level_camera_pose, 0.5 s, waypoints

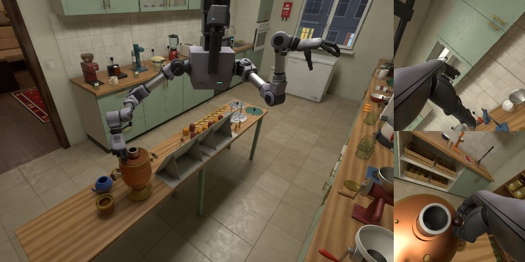R -375 787 899, -1 100 0, 36 1 -93, 22, tips 15 31 123, 22 69 125, 5 66 124, -11 40 60, -27 38 55. L 587 250 981, 69 69 -21, -56 69 45, 96, tips 15 12 123, 26 -105 124, 5 -106 125, -16 -106 122, -40 -102 103. Base. Camera 1117, 2 55 83, 100 -4 0
R406697475499600500536501407022t500500500i500500500m500500500r500500500l500500500 L647562495569569479444569545096t500500500i500500500m500500500r500500500l500500500 B500500500

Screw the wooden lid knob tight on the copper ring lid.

R406696475500600500596500471024t500501501i500503500m500503501r500500506l500500505
